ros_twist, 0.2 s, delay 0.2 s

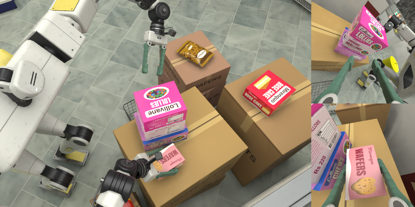R 674 54 594, 46 54 -71, 76 -65 0, 91. L 523 372 753, 11 -82 -56, -71 -46 54, 60. Camera 747 -254 1582, -17 49 -86, 96 28 -3

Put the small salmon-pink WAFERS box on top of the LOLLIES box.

right_twist: {linear: {x: 0.001, y: 0.002, z: 0.220}, angular: {x: 0.00, y: 0.00, z: 0.00}}
right_gripper: {position: 0.085}
left_twist: {linear: {x: 0.000, y: 0.000, z: 0.000}, angular: {x: 0.00, y: 0.00, z: 0.00}}
left_gripper: {position: 0.060}
